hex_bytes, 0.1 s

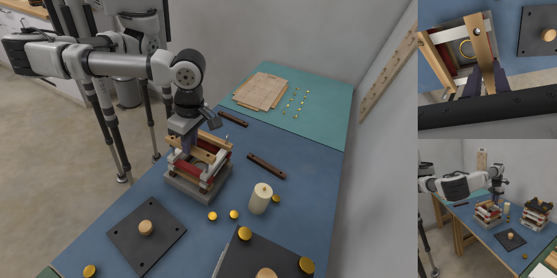R -29 411 400, 0 100 0, -52 0 -86, 21. Base. Camera 613, 4 69 73, 100 -6 0

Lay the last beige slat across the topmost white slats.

7FF803871800800800E21800800800
